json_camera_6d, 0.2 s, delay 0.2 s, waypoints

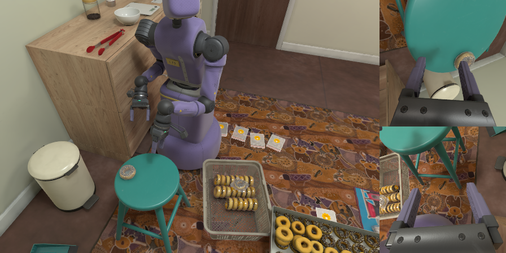R -236 -37 1127, -1 99 -13, -99 1 14, 68. L -132 88 982, -22 90 37, -41 26 -88, 49. Camera 1252, 2 -71 -70
{"right": {"position": [-0.236, -0.037, 1.127], "rotation": [-0.140, -0.125, -0.982, -0.990, 0.012, 0.140], "gripper": 0.068}, "left": {"position": [-0.132, 0.088, 0.982], "rotation": [0.887, 0.342, -0.311, -0.407, 0.257, -0.877], "gripper": 0.049}}

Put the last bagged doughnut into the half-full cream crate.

{"right": {"position": [-0.235, -0.037, 1.127], "rotation": [-0.141, -0.133, -0.981, -0.990, 0.003, 0.142], "gripper": 0.068}, "left": {"position": [-0.225, 0.108, 0.961], "rotation": [0.740, 0.485, -0.466, -0.592, 0.140, -0.794], "gripper": 0.049}}
